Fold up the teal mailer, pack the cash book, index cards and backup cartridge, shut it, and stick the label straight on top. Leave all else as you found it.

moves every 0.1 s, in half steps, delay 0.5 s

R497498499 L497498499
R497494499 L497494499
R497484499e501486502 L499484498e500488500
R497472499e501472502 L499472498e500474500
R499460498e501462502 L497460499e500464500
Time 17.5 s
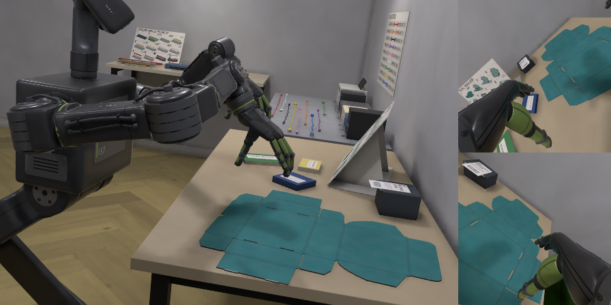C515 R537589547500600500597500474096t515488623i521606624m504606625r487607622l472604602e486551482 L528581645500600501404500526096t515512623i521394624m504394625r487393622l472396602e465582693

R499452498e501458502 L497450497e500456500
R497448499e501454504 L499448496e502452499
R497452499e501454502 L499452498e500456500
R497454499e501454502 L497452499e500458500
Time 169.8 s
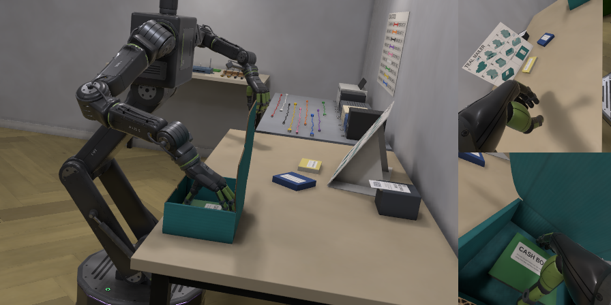C515 R507632575503600499599497488096t515477617i521611622m504610623r487609620l473602603e420574618 L543599794500600500442500581025t515473624i521433626m503433626r487433622l472430609e478536865

hold
hold
R501452502t500499500i500495503m500495503r500495502l500496503
R499404503t499498499e483470489
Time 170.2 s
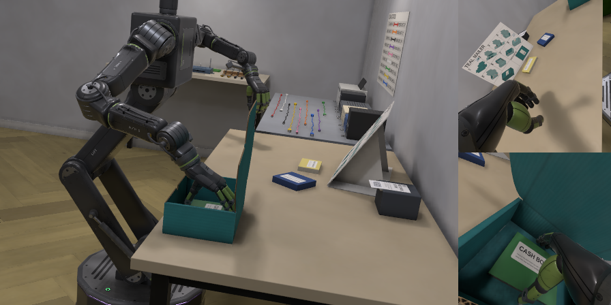C515 R507632575503600500599497488096t513483620i521610622m504611623r487611619l472606601e420574618 L543599794500600500442500581025t515473624i521433626m503433626r487433622l472430609e478536865

R494386502500500500500i500495502m500495502e484470491
R486392503t499503501i500499500m500500499r500497501e485472493 L501500502
R469398509t500511504i500497501m500499500e477478500
R455406518t500504503i500499501m500498500e466488512
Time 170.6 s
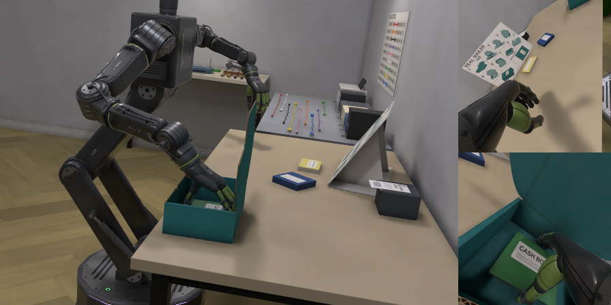C515 R506632575503600500599497488096t516484620i521610622m504611623r487611619l472607600e420574618 L543599794500600500442500581025t515473624i521433626m503433626r487433622l472430609e478536865

R464406532t500502502e474490509
R484402544t500500501e487484500
R499402551501500502500t500505501i500497501m500498500e499478490
R506402553t500513503i500494502m500496501e507478485
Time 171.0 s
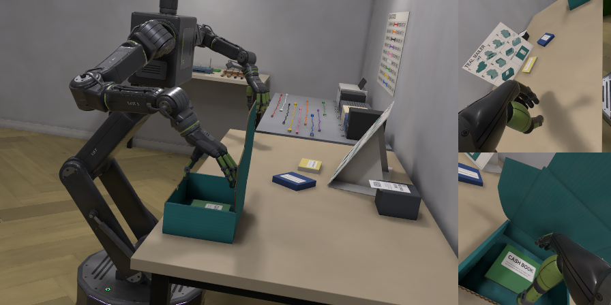C515 R505607576504600499599496487096t515484620i521605624m504606625r487605622l472603603e417568616 L543599794500600500442500581025t515473624i521433626m503433626r487433622l472430609e478535865

R506402553501502502500t500504501i501500500m500499500e516478479
R505402551t500497500i500504499m500502500e521474476
R503402552e528468471
R505402551501500502500i500503499e533462467
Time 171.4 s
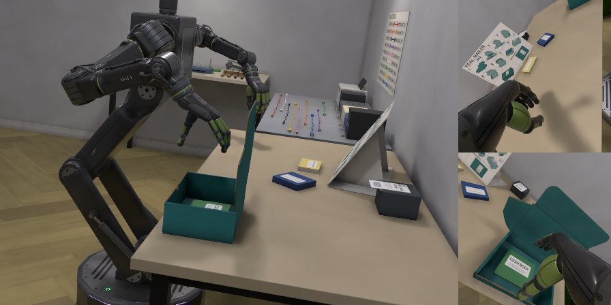C515 R498586583504600499599496487096t515488623i521602625m504604625r487604622l472603603e411565618 L543599794500600500442500581025t515473624i521433626m503433626r487433622l472430609e478535865

R509406554e539456465
R515410560501502502500e545450465
R523420570e554444466
R534434577501502502500
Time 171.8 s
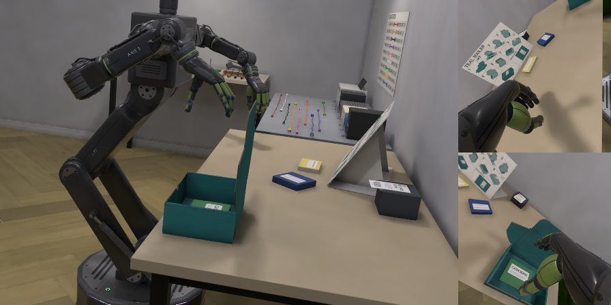C515 R500565595504600499599496486096t515492624i521602625m504603625r487604622l472603603e414560614 L543599794500600500442500581025t515473624i521433626m503433626r487433622l472430609e478535865

R543452585501502502500
R551468590500502500500
R555482591500504500500
R559492589
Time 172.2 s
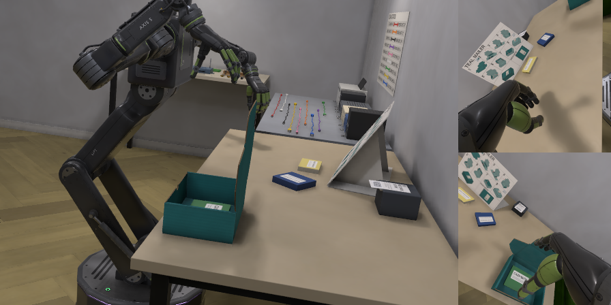C515 R502544608504600499599496485096t515490623i521602625m504604625r487604622l472603603e422551606 L543599794500600500442500581025t515473624i521433626m503433626r487433622l472430609e478536865

R562498591500502500500
R561500589500504500500
R561500589e583422513
R561500589501502497500
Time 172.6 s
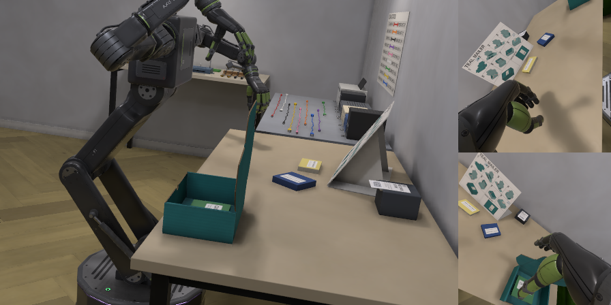C515 R512535627503600499599497483096t515490623i521602625m504604625r487604622l472603603e434536600 L543599794500600500442500581025t515473624i521433626m503433626r487433622l472430609e478535865

R559498589501504497500
R559498589
R561498589500504500500
R561498589e592444563
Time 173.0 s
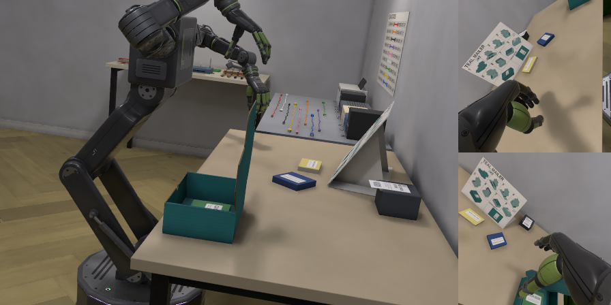C515 R526535647502600499598497481096t515490623i521602625m504604625r487604622l472603603e451520600 L543599794500600500442500581025t515473624i521433626m503433626r487433622l472430609e478535865

R561500589499502498500e586452569
R560504587499502498500e583464574
R562516584501502497500e579478574
R561530578501502497500e575490573
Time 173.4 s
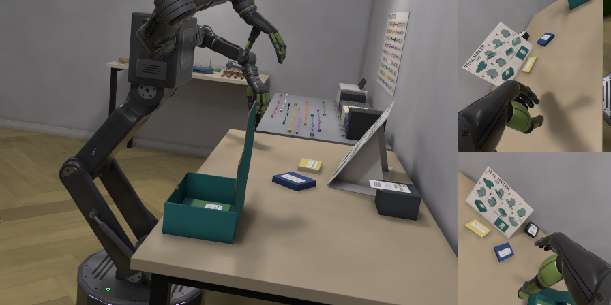C515 R540535667503600499598497479096t515490624i521602625m504604625r487604622l472603603e472504607 L544599794500600500442500581025t515473624i521433626m503433626r487433622l472430609e478535865

R560548568e571506568
R559564558501502497500e564520562
R552578545e557532552
R547584538e552540545
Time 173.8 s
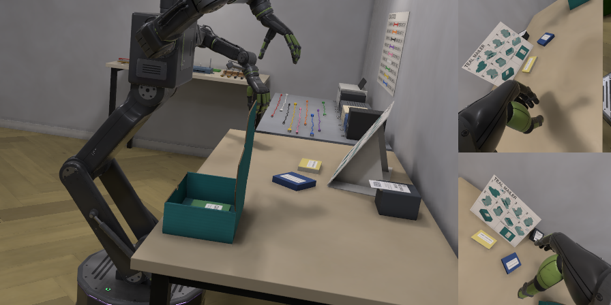C515 R554536688502600499597497478096t515490623i521602625m504604625r487604622l472603603e492494622 L544600794500600500442500581025t515473624i521433626m503433626r487433622l472430609e478536865

R547590530e549548542
R545594526500502500500e544550542
R543594527e541554543
R543592527e537556544
